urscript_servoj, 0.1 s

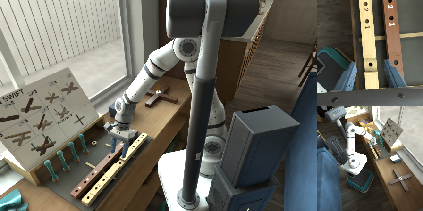R joints -62 13 131 40 36 -107, 174 389 97, -28 27 -92, 69 72 0, 51. Torso joints 380. Base. Camera -459 363 773, 80 -20 -57, -25 -97 -1
servoj([-1.0771, 0.2267, 2.2929, 0.6925, 0.6270, -1.8742])
rq_move(137)
set_torso([0.380])
set_base([0.000, 0.000, 0.0000])

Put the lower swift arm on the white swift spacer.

servoj([-1.0896, 0.2388, 2.2932, 0.7052, 0.6132, -1.8779])
set_base([0.000, 0.000, 0.0003])
